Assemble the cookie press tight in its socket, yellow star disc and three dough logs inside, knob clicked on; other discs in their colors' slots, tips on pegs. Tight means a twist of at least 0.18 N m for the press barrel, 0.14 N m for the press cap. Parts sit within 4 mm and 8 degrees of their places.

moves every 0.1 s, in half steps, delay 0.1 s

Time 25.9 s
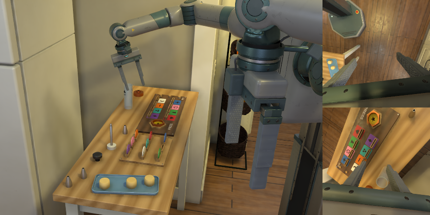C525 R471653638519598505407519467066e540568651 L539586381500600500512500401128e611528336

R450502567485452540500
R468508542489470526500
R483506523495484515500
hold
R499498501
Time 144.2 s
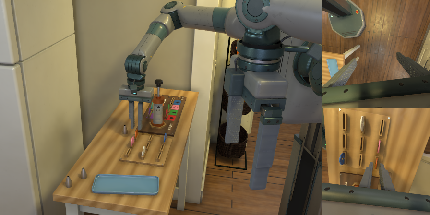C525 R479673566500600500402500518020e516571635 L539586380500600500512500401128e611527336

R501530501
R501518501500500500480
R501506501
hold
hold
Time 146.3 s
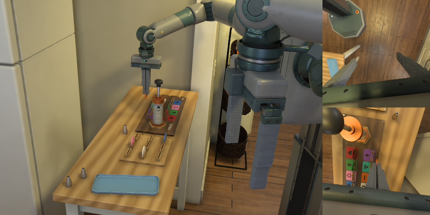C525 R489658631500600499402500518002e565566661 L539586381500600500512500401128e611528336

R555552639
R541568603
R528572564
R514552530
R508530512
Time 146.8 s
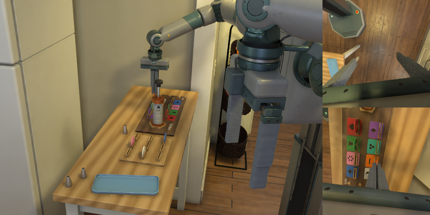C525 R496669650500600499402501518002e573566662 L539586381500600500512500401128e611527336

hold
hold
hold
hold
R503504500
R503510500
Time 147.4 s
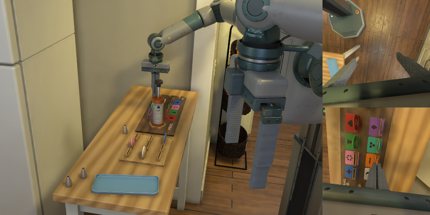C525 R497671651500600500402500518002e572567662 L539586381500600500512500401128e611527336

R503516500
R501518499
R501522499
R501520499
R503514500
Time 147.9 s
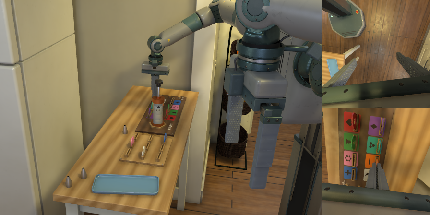C525 R497675651500600500402500518002e570567662 L539586381500600500512500401128e611527336

hold
R503502500
hold
hold
hold
R501498499500500500518
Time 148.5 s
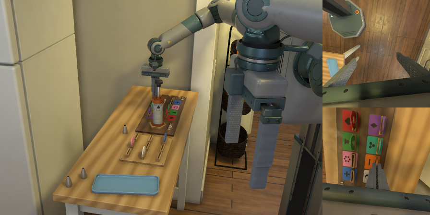C525 R497677651500600500402500518002e570567662 L539586381500600500512500401128e611527336

hold
hold
hold
R500486500
R500468500
R490452482
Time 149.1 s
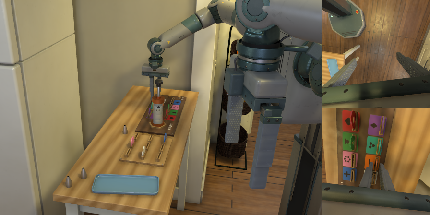C525 R497676651500600500402500518020e570567662 L539586381500600500512500401128e611527336

R470448452
R445454418e445496490
R424466391e410494481
R411478373e385492471
R408488365e373492461
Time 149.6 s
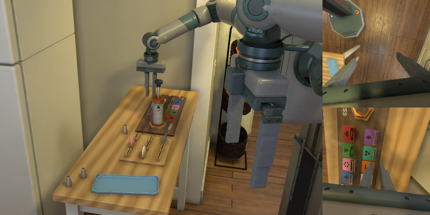C525 R488668638500600500402500518020e560566659 L539586381500600500512500401128e611527336

R414492359e371496452
R423492354e374494446
R436492348
R453494340
R473494339
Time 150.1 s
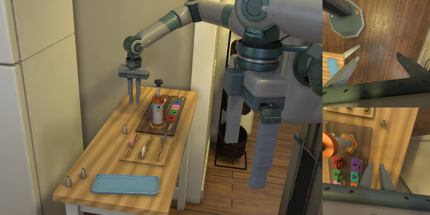C525 R471666610500600500402500518020e536565649 L539586381500600500512500401128e611527336

R495496335
R510494335e414502437
R526496334e416500433 Le496502498
R533498336e415500429
R538504339
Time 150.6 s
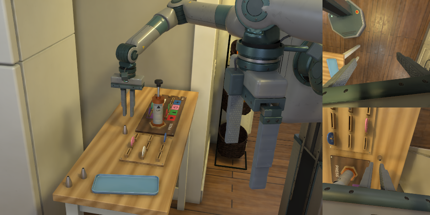C525 R471666577500600500402500518020e518566637 L539586380500600500512500401128e611528336

R535512359
R529522385
R520526423
R514520458
hold
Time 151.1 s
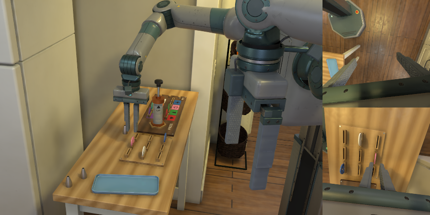C525 R476669552500600500402500518020e506569624 L539586380501600500512500401128e611529336

hold
hold
hold
hold
R500510503
R500520503
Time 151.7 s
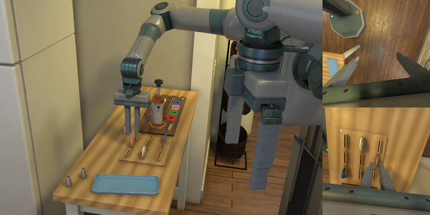C525 R477670551500600500402500518020e506570624 L539586380500600500512500401128e611529336

R500534503
R501538501
R501530501
R501516501501500501480
R501506501
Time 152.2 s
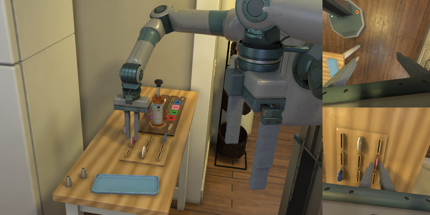C525 R477676551500600500402500518015e505573623 L539586380500600500512500401128e611529336

hold
hold
R501498501
R501482501
R501460504
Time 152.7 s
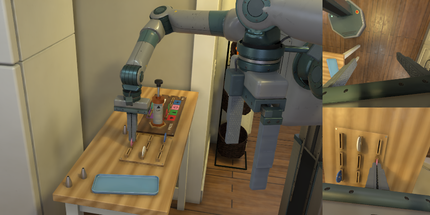C525 R476676551500600501402500518002e505573623 L539586380500600500512500401128e611529336

R503428519
R508406539e533448543
R511408576e559448568
R517422611499500499500e585456585 Le499494501
R518450640e604476595
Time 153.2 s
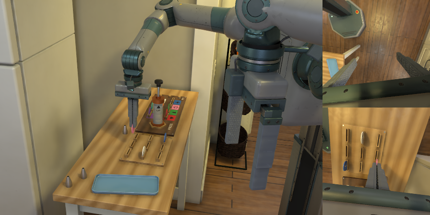C525 R478661561499600500402499518002e514564633 L539586380500600500512500401128e611529336

R520470654e615488595
R524486661e620500589
R530494662e625504579
R539498661e629510575
R550500657e632512567
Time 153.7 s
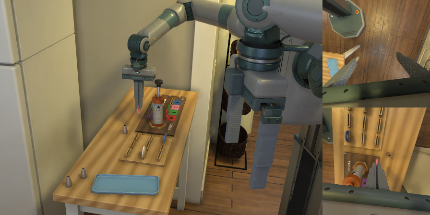C525 R482657592500600499402500518002e539564651 L539586381500600500512500401128e611528336

R561498652e640514560
R573498647e642514550
R584498642
R592500635
R598504630
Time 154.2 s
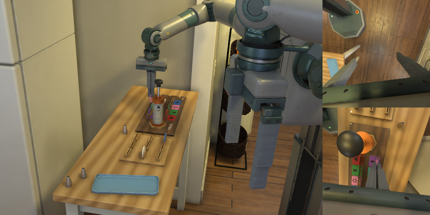C525 R496657622500600499402500518002e568567661 L539586381500600500512500401128e611528336

R601512627e645522515
R597532620e631520509
R588554607e603520501
R567568577
R540570547
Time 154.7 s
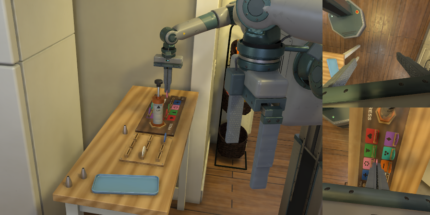C525 R514664644500600499402500518002e592570663 L539586381500600500512500401128e611528336

R520550522
hold
R504508502
hold
hold
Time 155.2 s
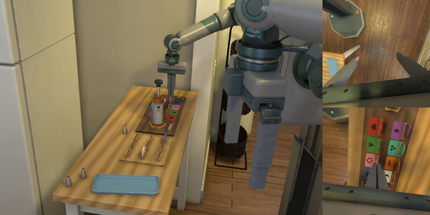C525 R516671647500600500402500518002e592570663 L539586381501600500512500401128e611528336

hold
R503504500
R503510500
R503518500
R503520500
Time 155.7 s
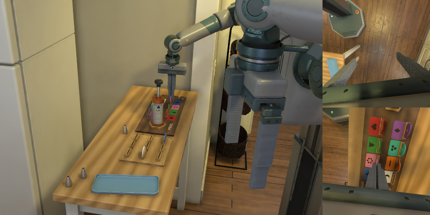C525 R516673647500600500402500518002e592570663 L539586381500600500512500401128e611528336

R501522499
R501520499
R501516499
hold
hold
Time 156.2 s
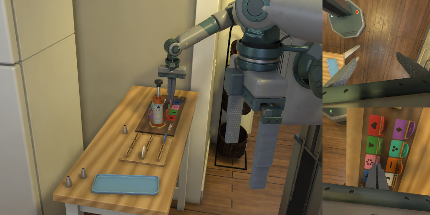C525 R516677647500600500402500518002e590570663 L539586381500600500512500401128e611528336

hold
R501498499500500500518
hold
hold
hold
R503494500
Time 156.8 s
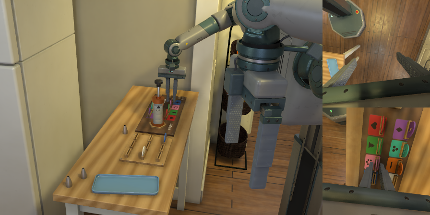C525 R516677647500600500402500518020e590570663 L539586381500600500512500401128e611528336

R503478500
R500454497
R487424482
R468402464e497504500
R441408435
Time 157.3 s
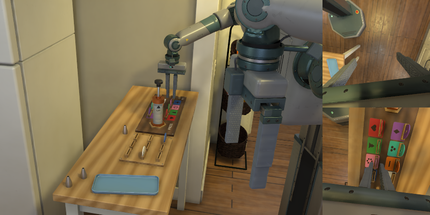C525 R515669646500600500402500518020e592570663 L539586381500600500512500401128e611528336

R416426409500500500500
R397454388
R388474378
R386488373
R388494369
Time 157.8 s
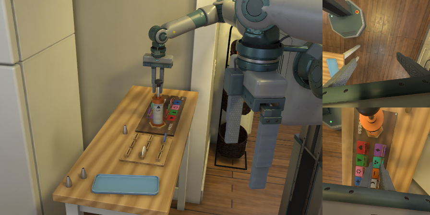C525 R495657624500600500402500518020e568567661 L539586381501600500512500401128e611528336

R398496363
R410498355e342482440 Le500500500
R430498345e351484432
R452498339e362486427
R481498332e381490430
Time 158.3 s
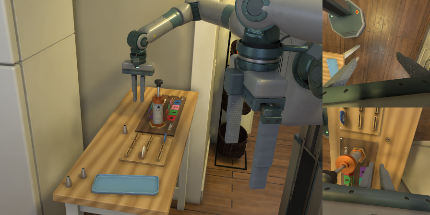C525 R477657596501600500402500518020e537563650 L539586380501600500512500401128e611528336

R505498329e389494427
R526498329e396496424
R537498332e397496415
R544502334
R549508336
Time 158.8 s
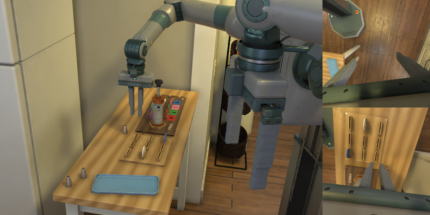C525 R480657565500600500402500519020e519562638 L539586380500600500512500401128e611528336

R547526342
R545548355
R534564391e431544406
R524568430
R513552467
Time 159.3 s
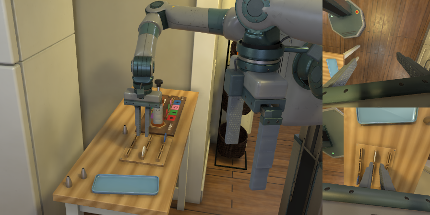C525 R488666536500600501402500519020e499569614 L539586380501600500512500401128e611528336

hold
hold
hold
hold
hold
hold
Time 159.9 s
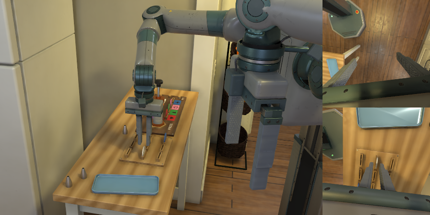C525 R489670534500600500402500518020e498571612 L539586380500600500512500401128e611528336

hold
hold
R500498503
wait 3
R503508503
R503520503
R503534503
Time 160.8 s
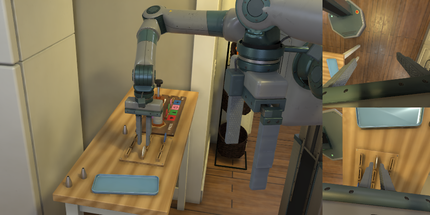C525 R489671534500600500402500518020e498572612 L539586380500600500512500401128e611528336

R501538501
R501530501
R501516501501498501480
hold
R504502502500500500500
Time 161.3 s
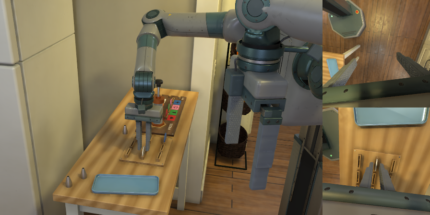C525 R489676534500600500402500518002e498575611 L539586380500600500512500401128e611528336

hold
R501498501
R501482501
R501458504
R499426520
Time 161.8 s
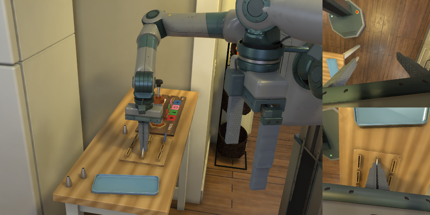C525 R489675534500600500402500518002e498574612 L539586380500600500512500401128e611528336

R496406541e525438542
R491408580e548436575
R487424614e574446597
R482450642e593464610
R480472658e604480610
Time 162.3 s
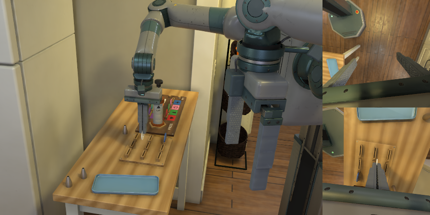C525 R487659547500600500402500518002e509564627 L539586380500600500512500401128e611528336

R480486663e610490605
R480494666e610498592
R481498665e610502584
R487500665e606506574
R495500665e608508564
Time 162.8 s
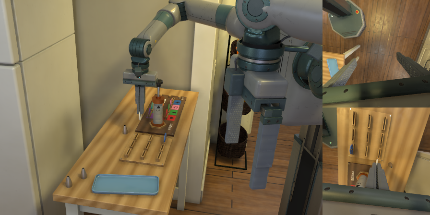C525 R482657579500600499402500518002e531563646 L539586380500600500512500401128e611528336

R502498667e609506558
R512498666
R521498664
R532498662
R539500661
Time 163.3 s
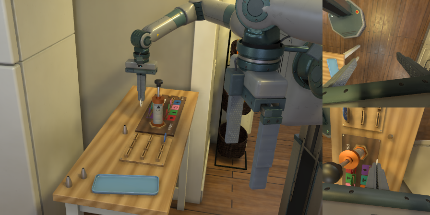C525 R483657612500600499402500518002e554565657 L539586381500600500512500401128e611528336

R547500660
R551500659
R552504657
R551510656
R549532647e560512508
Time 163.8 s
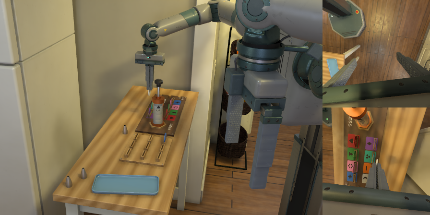C525 R491658640500600499402500518002e570567662 L539586381500600500512500401128e611528336

R544552633e540512502
R534566598
R521568562501500501500
R511550530
hold
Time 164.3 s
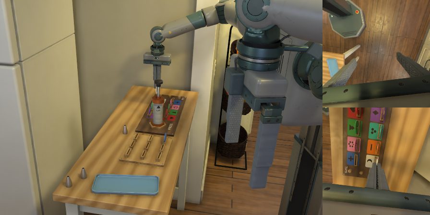C525 R499669665500600499402500518002e577569663 L539586381500600500512500401128e611528336

R503508503
hold
hold
hold
hold
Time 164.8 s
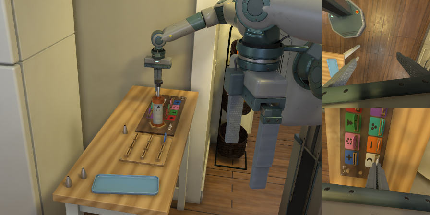C525 R499671666500600500402500518002e577569663 L539586381500600500512500401128e611528336

hold
R503498497
R502498496
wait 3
R503502500e490484498
R506508500
